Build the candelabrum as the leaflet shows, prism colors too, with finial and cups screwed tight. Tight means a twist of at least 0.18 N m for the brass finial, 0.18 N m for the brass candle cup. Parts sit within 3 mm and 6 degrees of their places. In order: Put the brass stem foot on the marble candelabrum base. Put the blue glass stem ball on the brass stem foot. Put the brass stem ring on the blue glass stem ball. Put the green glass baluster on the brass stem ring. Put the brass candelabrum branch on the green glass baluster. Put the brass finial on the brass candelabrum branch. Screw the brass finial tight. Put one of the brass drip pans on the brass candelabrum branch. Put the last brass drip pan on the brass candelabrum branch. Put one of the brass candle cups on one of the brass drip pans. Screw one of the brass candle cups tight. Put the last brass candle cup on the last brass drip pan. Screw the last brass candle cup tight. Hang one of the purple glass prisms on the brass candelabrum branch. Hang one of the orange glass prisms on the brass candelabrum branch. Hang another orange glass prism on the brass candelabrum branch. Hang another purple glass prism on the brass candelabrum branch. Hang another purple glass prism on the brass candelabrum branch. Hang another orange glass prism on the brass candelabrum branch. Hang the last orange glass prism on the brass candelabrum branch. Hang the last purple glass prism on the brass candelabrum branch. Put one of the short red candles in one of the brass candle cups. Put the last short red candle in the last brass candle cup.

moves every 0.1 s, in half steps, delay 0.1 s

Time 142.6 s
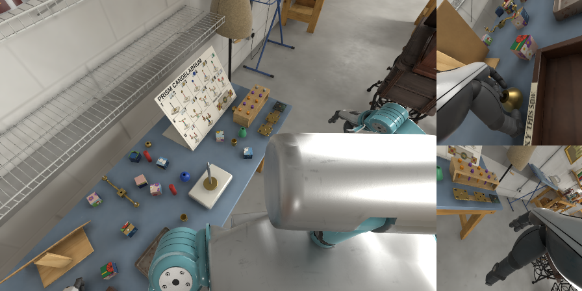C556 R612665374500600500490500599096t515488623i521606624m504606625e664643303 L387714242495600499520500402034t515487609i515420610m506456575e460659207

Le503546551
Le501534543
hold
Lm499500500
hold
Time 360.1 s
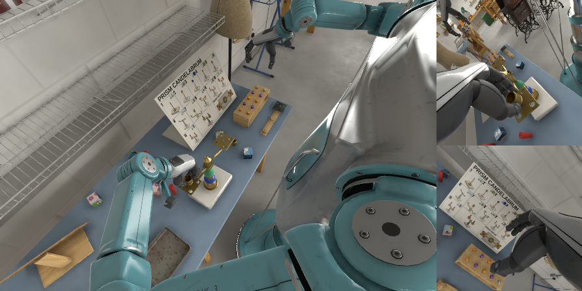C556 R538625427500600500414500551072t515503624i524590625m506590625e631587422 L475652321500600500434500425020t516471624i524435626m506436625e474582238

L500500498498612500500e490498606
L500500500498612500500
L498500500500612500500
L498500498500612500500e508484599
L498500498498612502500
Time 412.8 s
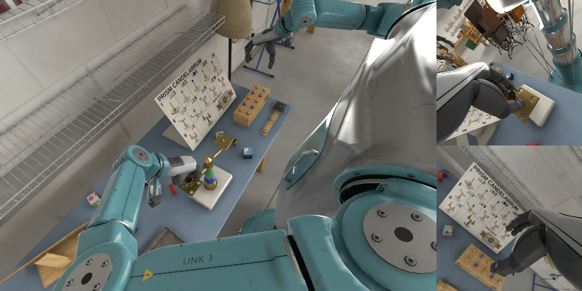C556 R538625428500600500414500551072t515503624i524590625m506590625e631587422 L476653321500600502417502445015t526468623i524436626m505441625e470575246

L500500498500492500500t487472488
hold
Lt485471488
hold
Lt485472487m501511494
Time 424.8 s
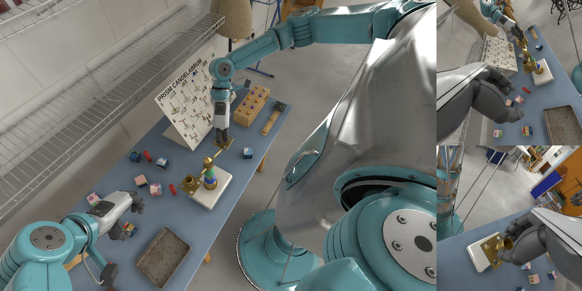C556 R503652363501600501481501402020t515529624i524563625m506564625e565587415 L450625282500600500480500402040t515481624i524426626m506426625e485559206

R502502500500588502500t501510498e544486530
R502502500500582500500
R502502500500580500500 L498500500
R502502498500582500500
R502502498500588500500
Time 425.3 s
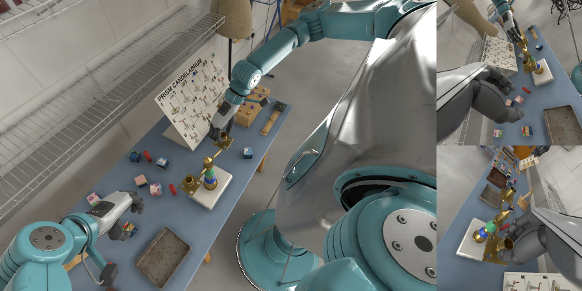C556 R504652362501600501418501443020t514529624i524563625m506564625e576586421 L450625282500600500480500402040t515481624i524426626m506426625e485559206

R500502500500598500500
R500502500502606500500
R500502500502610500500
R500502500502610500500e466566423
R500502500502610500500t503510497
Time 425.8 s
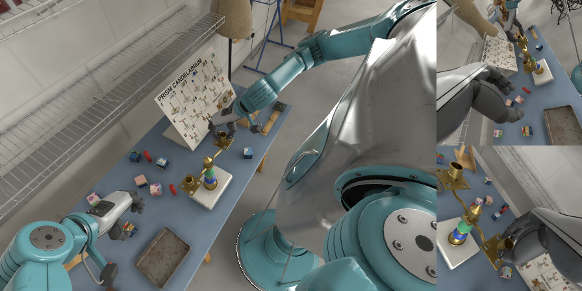C556 R503652362500600499404500529020t514529624i524563625m506565625e578603411 L450625282500600500480500402040t515481624i524426626m506426625e485559206

R502502498502598500500
R502500498502568498500e468526440
R502500498502540498500
R502500498500526498500
R502500498500524498500
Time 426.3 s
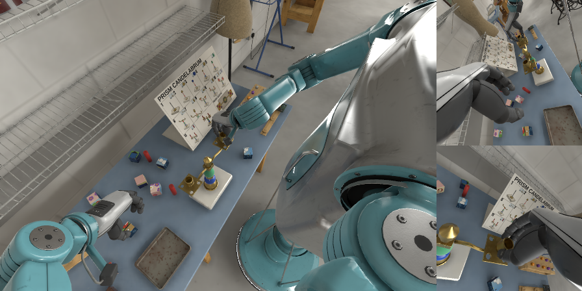C556 R503652362499600500440500580020t515529624i524563625m506565625e570612394 L450625282500600500480500402040t515481624i524426626m506426625e485559206

R502500498500524498500
R502502498500524498500e485504481
R501500496500524500500e477492490
R496500487498520500500e441444523
R499502494498536498500e410398538
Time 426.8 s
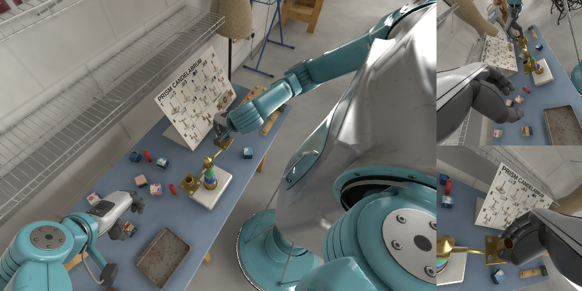C556 R503652362499600500459500591020t515530624i524564626m506565625e567613390 L450625282500600500480500402040t515481624i524426626m506426625e485559206

R502502500499570496500t503507499i498493498m500493498e397384511
R502500502501582496500m500492497e416410482
R502500500502552498500
Re485486491
hold
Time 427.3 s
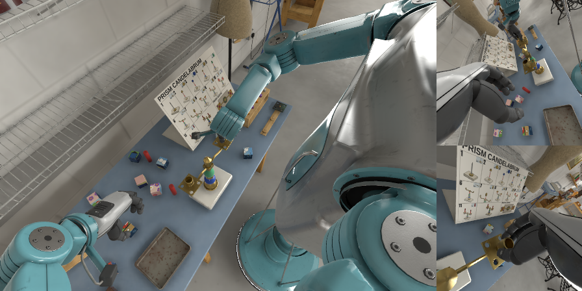C556 R503652362499600501504499600020t517530624i524564625m506565625e547592391 L450625282500600500480500402040t515481624i524426626m506426625e485559206

Rt500508498m500494498
Rt499507498i499495498m500495498
R502500498498496498500t500503499i500498499m500498499
R502500498498488498500t500499500i500501500m500501500
R502502500500458500500t500498500
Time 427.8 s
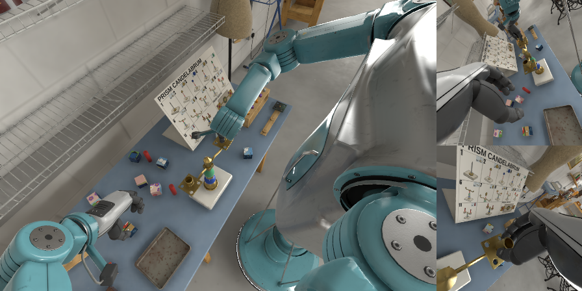C556 R503652362500600500502500600020t518530624i524565625m506565625e547591391 L450625282500600500480500402040t515481624i524426626m506426625e485559206

R500500500500424500500t500498500i499501500m500502500
R500500500500404500500t500497500i500502500m500502500e518454562
R500500500500398500500t500495500i500505500m500504500
R502500502500398498500t499494500i500506500m500506500
R502498502500398498500t498496500m500504500e540446566
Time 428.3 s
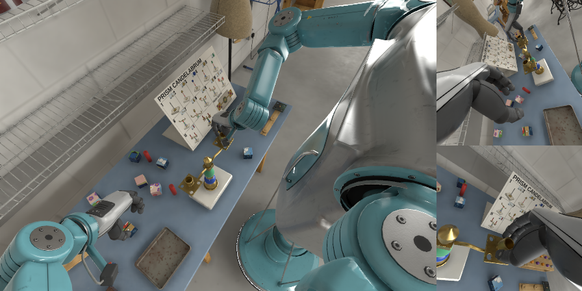C556 R503652362500600501434499575029t518525624i524569626m506569625e550583403 L450625282500600500480500402040t515481624i524426626m506426625e485559206

R500498502498400500500i500502500
R500500500498400500500m501500500e540442553
R500500500498398500500
R500498502498398500500e520432528
R498498502498400500500
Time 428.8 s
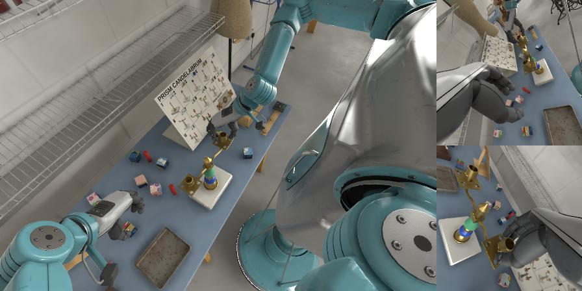C556 R504652362500600501400500492035t516522624i524572626m507572625e560569418 L450625282500600500480500402040t515481624i524426626m506426625e485559206

R498500502498402500500t499500500
R496498501498432500500
R495496503
hold
R500500502500500500500
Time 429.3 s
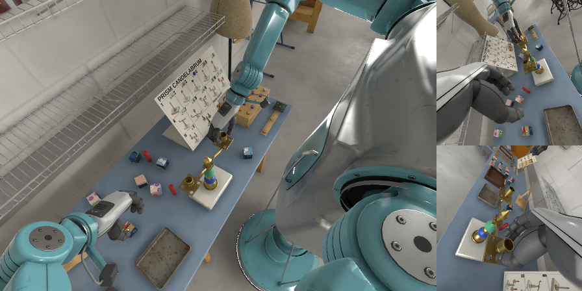C556 R504652362500600500421500439035t515522624i524572626m507572625e556553416 L450625282500600500480500402040t515481624i524426626m506426625e485559206

hold
hold
hold
R498500500t500502500i500498500m500499500
Rt500505500i500494500m500496500
R498500500
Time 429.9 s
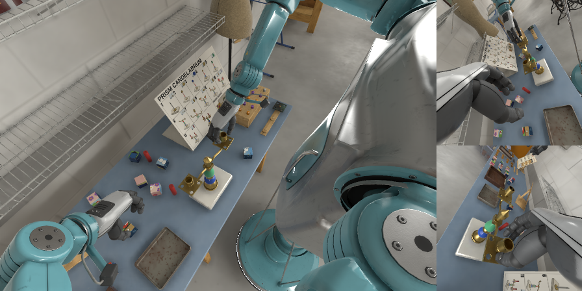C556 R503652362500600500421500439035t515522624i524572626m507572625e556553416 L450625282500600500480500402040t515481624i524426626m506426625e485559206

R498500500500508500500t500504500i500494500m500496500
R498502498500544500500t500504500i500494500m500496500e525542520
R500502498500584500500t500499500i500494500m500496501
R500500500500606500500i500494500m500496501e527592511
R499498504500612502500i500494500m500495500
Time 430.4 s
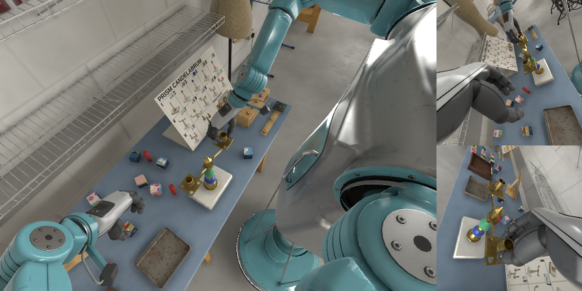C556 R503652362501600500406501465023t515526625i524563626m507566625e560561419 L450625282500600500480500402040t515481624i524426626m506426625e485559206

R498500502502612502500t500504499i499497499m500499499e474570463
R500500502502612500500t501508498i499496498m499498498
R502500502502610500500t501512498i499496498m499496498e454558435
R502500502502610500500t501511498i499495498
R502500500502610500500i499494498e462552427
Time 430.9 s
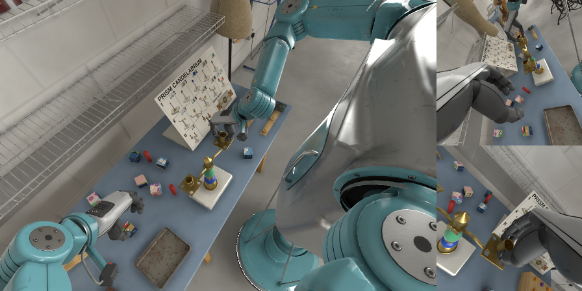C556 R503652362500600499420501560020t515527624i524561626m506564625e555580409 L450625282500600500480500402040t515481624i524426626m506426625e485559206

R502500500502610500500
R502500500502610500500m500495498e472542428
R502500500502608498500e464512435
R502500498500608498500e459482444
R502500498500602500500e463474455
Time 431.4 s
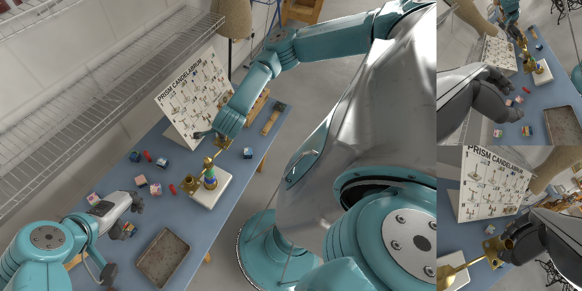C556 R503652363500600500508500600020t515528624i525561626m506564625e546590391 L450625282500600500480500402040t515481624i524426626m506426625e485559206

R500500498502566500500
R501500496
hold
hold
R500500500500500500500
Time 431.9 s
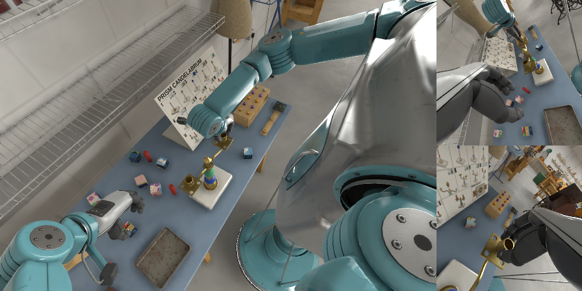C556 R503652363501600501554499584020t515528624i525561626m506564625e541587385 L450625282500600500480500402040t515481624i524426626m506426625e485559206

hold
hold
hold
R500500500500500500500
hold
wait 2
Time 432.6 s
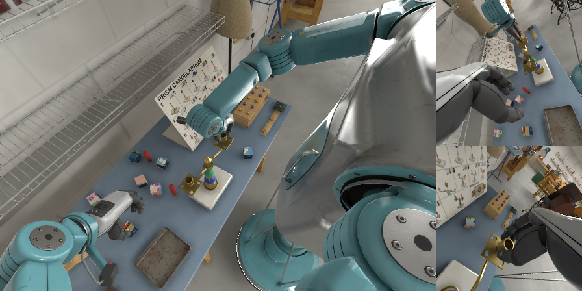C556 R503652363501600501556499583020t515528624i525561626m506564625e541587384 L450625282500600500480500402040t515481624i524426626m506426625e485559206

R500500498498490502500t500506499i498495499m500497499
R500500498498478502500t500502500i500499500m500499500
R500500498498444502500t500499500i500501500m500501500
R500500498500410500500t499499500m500502500e505472539
R500500500500394500500t499498500i500501500m500502500
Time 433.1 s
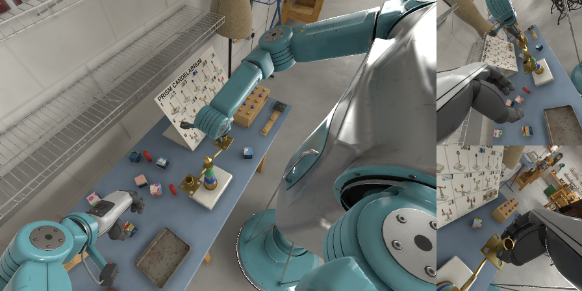C556 R503652363500600500531500595022t516527625i525563626m506565625e542587387 L450625282500600500480500402040t515481624i524426626m506426625e485559206

R498500500500392500500t500497500i500502500m500502500e511454553
R500500500500392498500t500494500i500508499m500506500
R502500500500392498500i499509499m500505500
R502500500498394500500t500497500i499506500e528444562
R500498500498394500500
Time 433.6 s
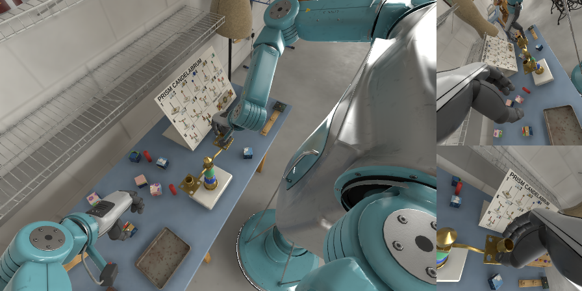C556 R503652362500600501438499578035t515522625i525571625m506571625e546576401 L450625282500600500480500402040t515481624i524426626m506426625e485559206

R500498502498394500500
R500500502498392500500
R500500502498392500500e556472554
R500500500498392500500e548472543
R500500502498394500500e521458520
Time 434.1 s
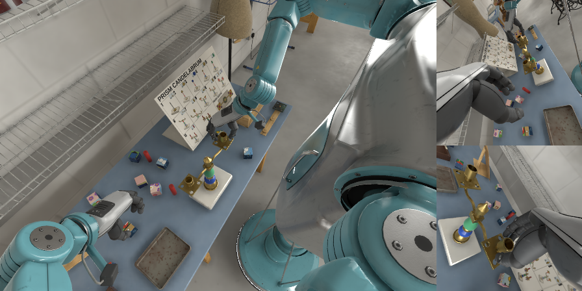C556 R503652362500600501400501492036t515521625i524572626m506572625e556563416 L450625282500600500480500402040t515481624i524426626m506426625e485559206

R496498501498400500500
R494496501498438500500
R493496503500478500500
hold
hold
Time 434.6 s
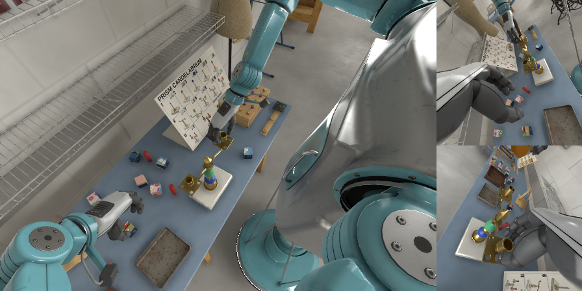C556 R503652362500600501421501439036t515521625i524572626m506572625e555552415 L450625282500600500480500402040t515481624i524426626m506426625e485559206

R498500500498500500500
R498500500
hold
hold
Rt500507500i500493500m500495500
